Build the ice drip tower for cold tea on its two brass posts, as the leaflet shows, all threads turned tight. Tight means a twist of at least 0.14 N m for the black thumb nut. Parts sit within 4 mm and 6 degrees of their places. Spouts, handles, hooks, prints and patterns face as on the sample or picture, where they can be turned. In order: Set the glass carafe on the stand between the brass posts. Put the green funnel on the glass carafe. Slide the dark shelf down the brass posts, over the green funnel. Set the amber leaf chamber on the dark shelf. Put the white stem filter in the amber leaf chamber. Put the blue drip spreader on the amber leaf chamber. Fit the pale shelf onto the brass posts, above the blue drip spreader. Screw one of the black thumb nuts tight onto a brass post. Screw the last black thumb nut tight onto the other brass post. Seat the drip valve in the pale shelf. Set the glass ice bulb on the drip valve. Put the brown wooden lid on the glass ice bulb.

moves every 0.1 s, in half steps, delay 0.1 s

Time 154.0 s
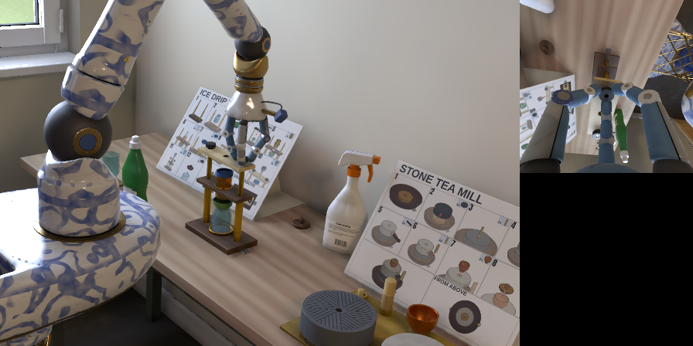C523 R503635593500600500404500472019t500482647i516508647m485509647e464526539

R501500498500604500500t500507497i491496496m507495496
R501500498501606498500t500511495i487495493m510493493
R500500500501604498500i488495494
R500500500500604500500t500508496i489494494
R500500500500604500500
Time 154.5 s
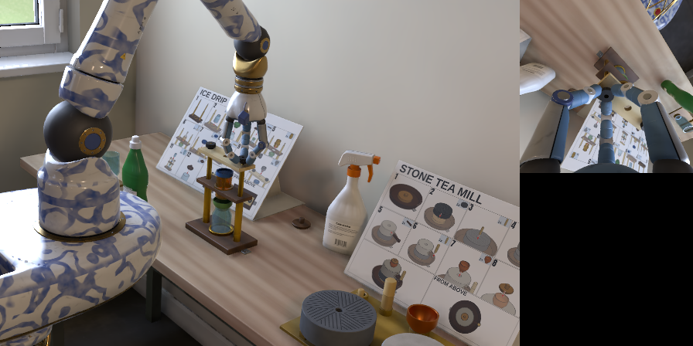C523 R503635593500600500417500555017t500483646i515508646m486508646e460526542

R500500500500604500500
R500498500500604500500
R500498500500604500500
R500500500500604500500
R500500500500606500500
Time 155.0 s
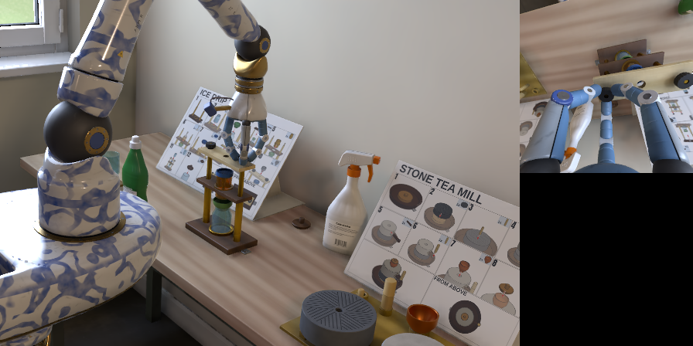C523 R503635593500600500509500600017t500483646i515508646m486508646e458526544

R500498500500606500500
R500498500501604498500e482502515
R500498500499606497500
R500498500500606500500
R501500498500606500500
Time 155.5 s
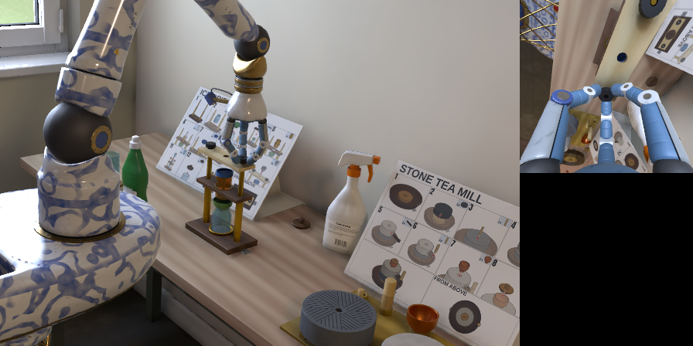C523 R503635593500600500588500548017t500483646i515508646m485508646e454526548

R501498498501604498500
R500498500501604498500
R500498500500604500500
R500498500500604500500
R500498500501604498500
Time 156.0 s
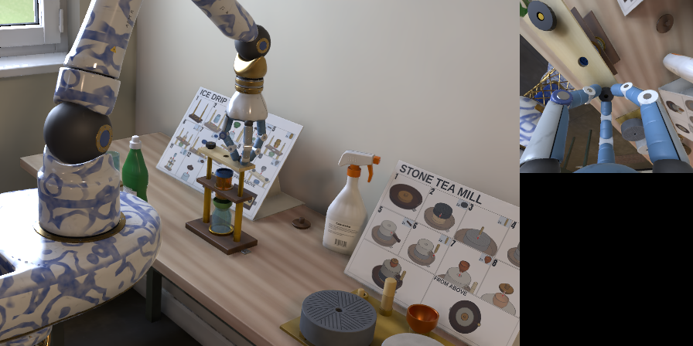C523 R503635593499600500588501453017t500483646i515508646m485508646e451527551

R500498500501604498500
R500498500501604498500
R500498500500604500500
R500498500500606500500t500509496m510493495
R500498500499602497500
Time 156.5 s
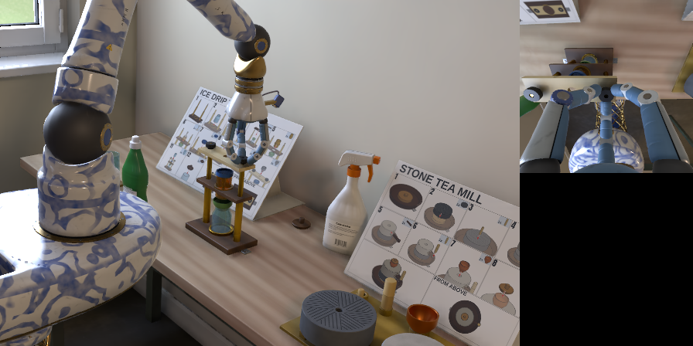C523 R503636593500600500511501401017t500483646i515508646m485508646e447528555

R500498500499604497500
R501498498500600500500
R501498498500584500500
R500498500501564498500
R500498500501536498500
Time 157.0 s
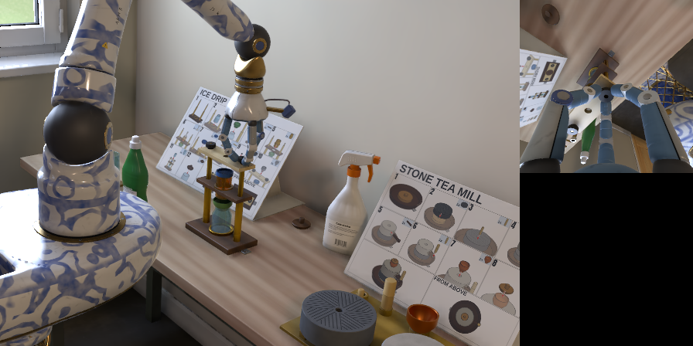C523 R503636593500600500431500428017t500483646i514508646m485508646e443530559

hold
hold
R500498500500496500500t500506497i493495496m508494496
R500498500500490500500t500502499i497498499m503498499
R500498500500478500500t500499500i501500500m499500500
